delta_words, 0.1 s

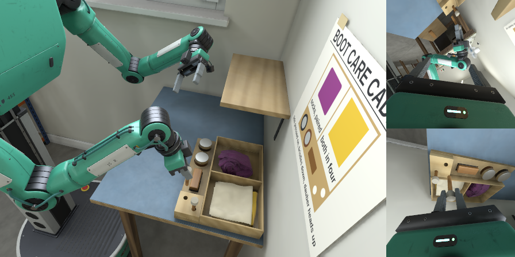R 22 553 425, 42 91 5, -15 1 99, 22. L 3 400 668, -24 42 -88, 60 -65 -47, 100. Base. Camera 731, 5 66 75, 100 -7 0

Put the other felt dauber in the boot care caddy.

R right 2 down 26 near 4 tipnear 1 cw 2 tipleft 2 close 22 L right 0 B500500500
